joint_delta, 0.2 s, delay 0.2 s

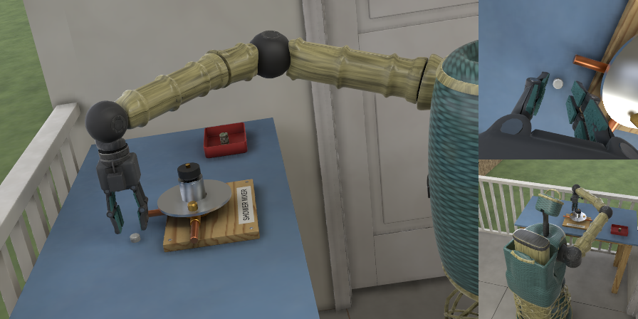R joints 104 8 81 72 105 88 -44, 827 149 53, 0 0 -100, -96 -29 0, 44. Torso joints 440. Base. Camera 163 1272 702, 30 -87 -39, -95 -27 -15

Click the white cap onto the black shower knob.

R496503497505495493502500
